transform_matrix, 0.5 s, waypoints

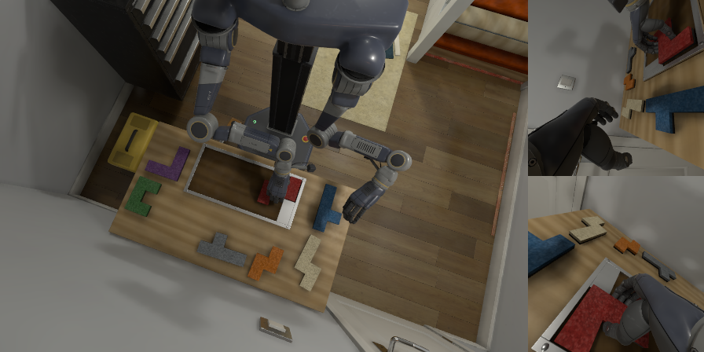R 409 139 853, -1 10 -99, 100 4 -1, 42, tips 16 17 124, 21 74 125, 4 74 125, -13 74 121, -28 70 109. L 406 413 971, 55 24 -80, -64 74 -22, 67, tips 15 -6 125, 21 -88 126, 4 -88 125, -12 -89 122, -27 -91 109. Base. Camera 584 113 1956, -19 -6 -98, -34 94 1
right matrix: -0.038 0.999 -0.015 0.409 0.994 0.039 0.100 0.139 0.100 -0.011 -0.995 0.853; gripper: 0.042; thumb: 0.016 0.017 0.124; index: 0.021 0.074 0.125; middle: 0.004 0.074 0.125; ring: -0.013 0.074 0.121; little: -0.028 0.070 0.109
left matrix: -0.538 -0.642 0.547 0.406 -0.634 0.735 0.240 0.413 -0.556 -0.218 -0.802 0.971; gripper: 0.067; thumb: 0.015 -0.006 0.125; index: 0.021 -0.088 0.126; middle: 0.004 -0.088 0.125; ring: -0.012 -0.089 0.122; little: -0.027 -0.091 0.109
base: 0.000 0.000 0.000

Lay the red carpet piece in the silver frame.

right matrix: -0.039 0.999 -0.014 0.408 0.994 0.040 0.099 0.141 0.099 -0.010 -0.995 0.844; gripper: 0.028; thumb: 0.016 0.057 0.111; index: 0.020 0.051 0.119; middle: 0.005 0.060 0.121; ring: -0.012 0.068 0.120; little: -0.028 0.071 0.109
left matrix: -0.538 -0.642 0.547 0.406 -0.633 0.736 0.240 0.413 -0.557 -0.217 -0.802 0.971; gripper: 0.068
